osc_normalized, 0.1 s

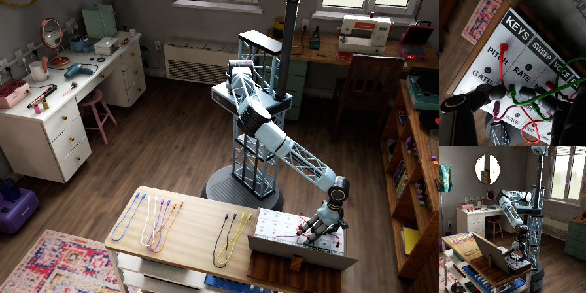R 196 809 62, 8 3 -100, 96 -28 7, 24, tips 0 -25 158, 30 124 157, 0 23 160, -30 124 158. Base. Camera 1189 1318 1410, -46 -62 -63, -80 60 0

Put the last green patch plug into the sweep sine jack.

[-0.009, 0.003, 0.034, 0.000, 0.000, 0.000, 0.65, 0.000, 0.000, 0.000, 0.000, 0.000, 0.000, 0.000, 0.000, 0.000, 0.000, 0.000, 0.000, 0.000, 0.000, 0.000]
